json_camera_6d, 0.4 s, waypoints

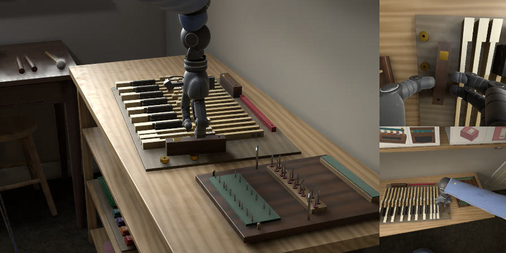R 17 15 1710, 1 93 37, -21 -36 91, 31, tips 0 -27 159, 15 26 160, -15 26 160. Base. Camera 714, -1 -93 -37
{"arm": {"position": [0.017, 0.015, 1.710], "rotation": [-0.977, 0.086, -0.193, -0.211, -0.360, 0.909], "gripper": 0.031, "thumb": [0.000, -0.027, 0.159], "index": [0.015, 0.026, 0.160], "middle": [-0.015, 0.026, 0.160]}, "base": [0.000, 0.000, 0.000]}

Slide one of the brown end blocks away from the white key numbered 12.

{"arm": {"position": [0.017, 0.032, 1.713], "rotation": [-0.988, 0.069, -0.138, -0.153, -0.364, 0.919], "gripper": 0.031, "thumb": [0.000, -0.028, 0.159], "index": [0.015, 0.026, 0.160], "middle": [-0.015, 0.026, 0.160]}, "base": [0.000, 0.000, 0.000]}
